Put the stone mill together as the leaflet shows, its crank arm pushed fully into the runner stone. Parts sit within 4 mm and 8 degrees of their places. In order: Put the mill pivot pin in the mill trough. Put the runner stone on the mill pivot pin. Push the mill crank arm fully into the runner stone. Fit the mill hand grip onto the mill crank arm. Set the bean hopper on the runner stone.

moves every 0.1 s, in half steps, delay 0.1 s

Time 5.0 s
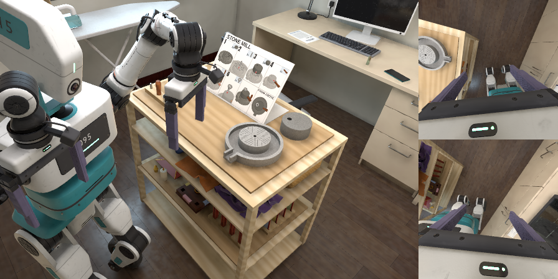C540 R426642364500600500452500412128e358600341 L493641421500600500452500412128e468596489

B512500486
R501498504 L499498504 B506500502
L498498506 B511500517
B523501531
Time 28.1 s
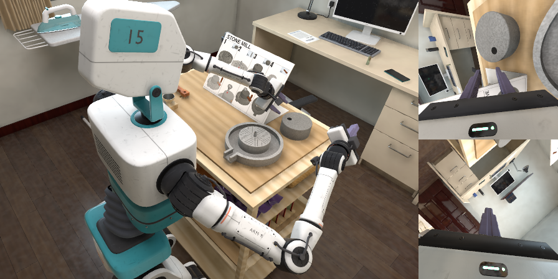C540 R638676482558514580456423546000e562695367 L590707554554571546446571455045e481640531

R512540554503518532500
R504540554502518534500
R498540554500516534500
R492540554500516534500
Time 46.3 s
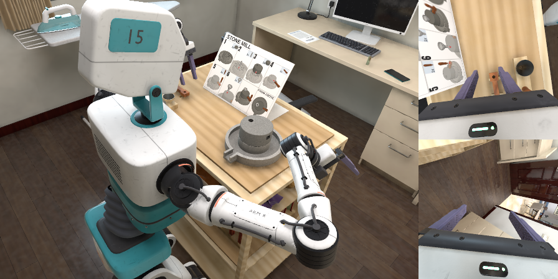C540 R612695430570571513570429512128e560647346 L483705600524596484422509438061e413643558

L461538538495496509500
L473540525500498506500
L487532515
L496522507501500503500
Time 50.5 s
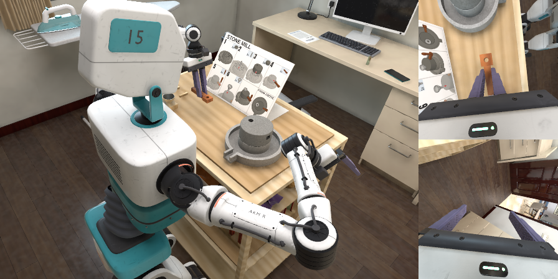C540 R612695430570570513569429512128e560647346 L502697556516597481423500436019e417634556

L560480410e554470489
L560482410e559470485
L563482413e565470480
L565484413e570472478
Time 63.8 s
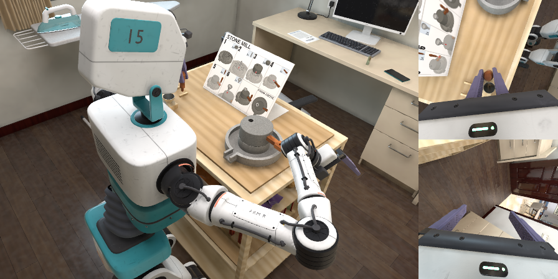C540 R612695429570570513569429512128e560647346 L484684566523597490461500408026e400639554

L577476434e558460503
L579478435501498498500e561458498
L580478433e564458495
L578480432499498497500e568460492
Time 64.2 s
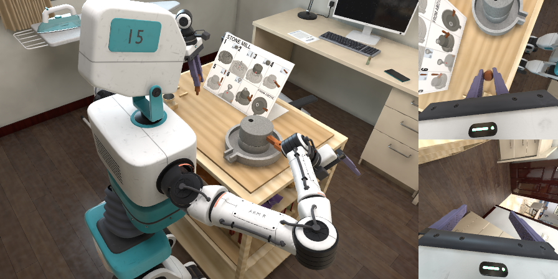C540 R612695429570570513569429512128e560647346 L499680553523597490462500408026e411632555

L580484433498498499500e571462487
L580486433e576466484
L580486433501498498500e575470479
L580490433e577472474
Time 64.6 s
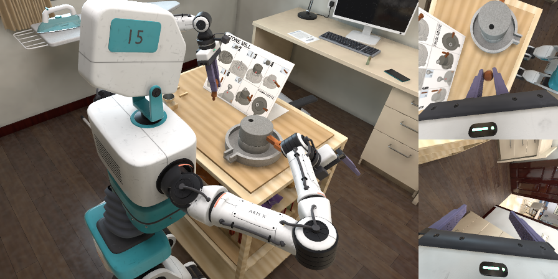C540 R612695429570570513569429512128e560647346 L519676535523597491463500407026e432621550

L580492431499498497500e578476470
L580494433e580480464
L580496433501498498500e581484460
L580498431e581488454
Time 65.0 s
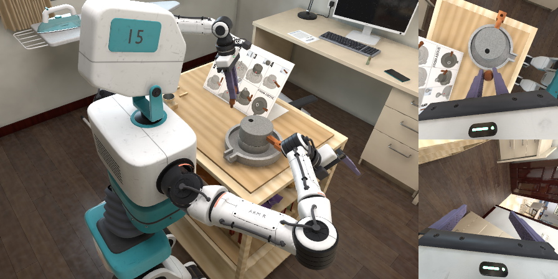C540 R612695429570570513569429512128e560647346 L535674522523597491464500407026e446617544

L580498431501498498500e581494450
L580502433e580502445
L580504433499498497500e577506442
L580508433499496497500e577512436
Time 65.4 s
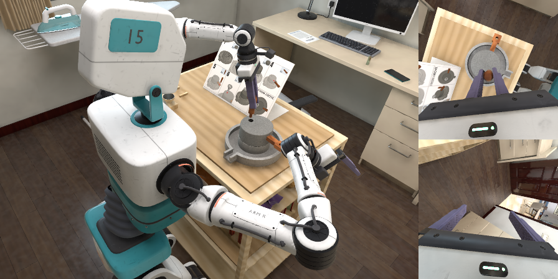C540 R612695429570570513569429512128e560647346 L552674506523597491466500406026e464616532

L579510435e574516429
L571514438
L562520448
L548528460
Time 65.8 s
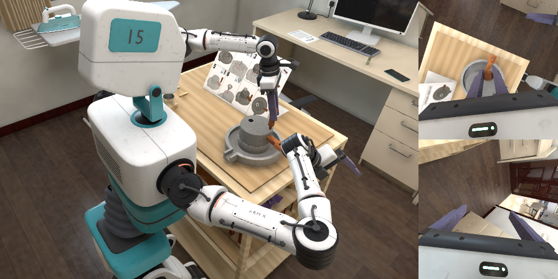C540 R612695429570570513569429512128e560647346 L569676491524597491467499405026e481620516

L536534473
L521530486
L508522494
L503512499
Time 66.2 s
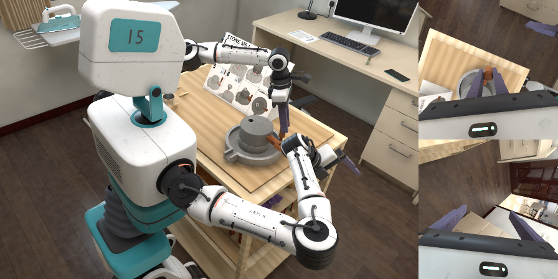C540 R612695429570570513569429512128e560647346 L577683484524597491467500405026e488626509

hold
L499502502
hold
hold
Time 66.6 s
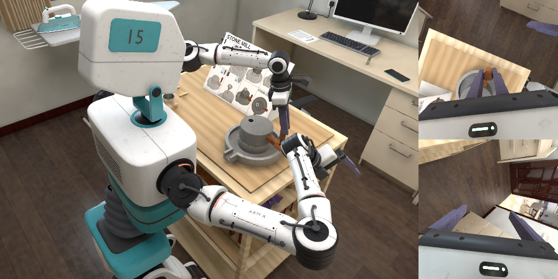C540 R612695429570570513569429512128e560647346 L577685484525597491467500405026e489627509

hold
L500504500
L500510500502500501500
L500518500
L501524498
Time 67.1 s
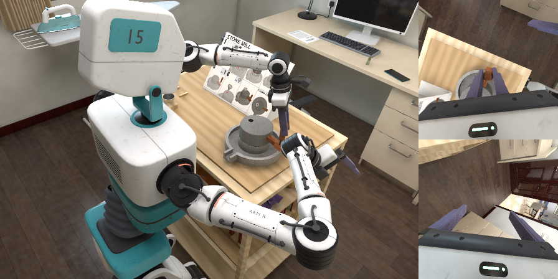C540 R612695429570570513569429512128e560647346 L577687484524597492467500406026e489628509

L500524500e499500504
L500522500
L500516500
L500512500
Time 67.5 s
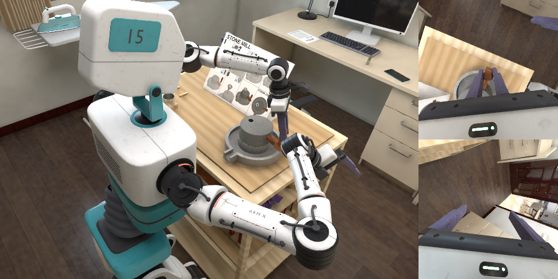C540 R612695429570570513569429512128e560647346 L577692484524597492467501405026e489628510

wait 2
L500502500500500500540
L500502500500500500540
L500502500500500500540
L500502500500500500540
L500502500500500500540
L500502500500500500540
L500502500500500500540
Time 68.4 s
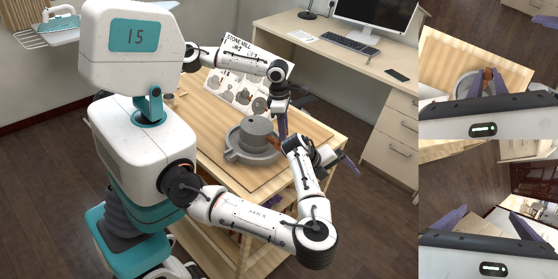C540 R612695429570570513569429512128e560647346 L577692484524597492467501405026e489628510

L500502500500500500540
L499500502500500500536
hold
hold
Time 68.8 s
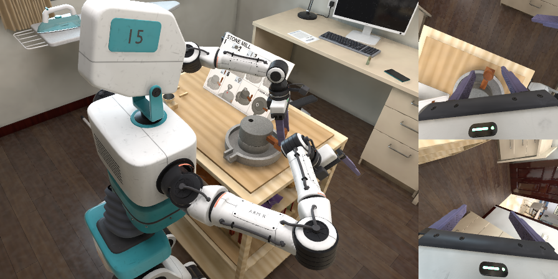C540 R612695429570570513569429512128e560647346 L577693484524597492467501405085e489629511

hold
L501498498
L500486500
L500474500
L497460503
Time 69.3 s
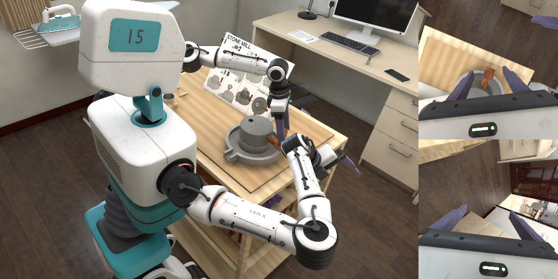C540 R612695429570570513569429512128e560647346 L577691484524597492467501405085e489628510

L492450506
L481454515
L469466526
L449478543499504502500e455470551
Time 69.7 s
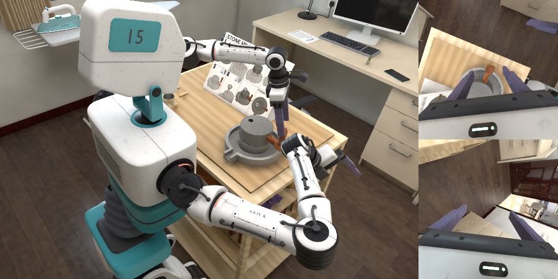C540 R612695429570570513569429512128e560647346 L573680487525597492467501405085e485623513

L433490555499508502500e439470567
L422500564500510500500e428480578
L418506567500512500500e423492581
L416512568499512502500e422500574
